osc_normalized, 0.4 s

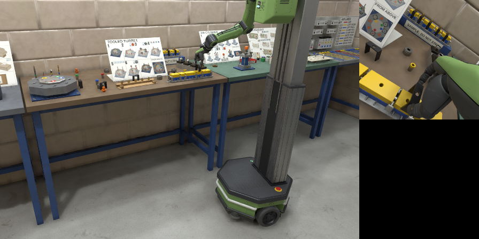R 304 -465 964, 4 -2 -100, 24 -97 3, 26, tips 17 18 124, 18 75 126, 6 45 62, -10 43 56. Base. Camera 1030 1537 1472, -26 -87 -41, -96 27 3

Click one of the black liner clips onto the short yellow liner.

[-0.003, -0.004, -0.040, 0.000, 0.000, 0.000, 0.77, 0.000, 0.000, 0.000, 0.000, 0.000, 0.000, 0.000, 0.000, 0.000, 0.000, 0.000, 0.000, 0.000, 0.000, 0.000]
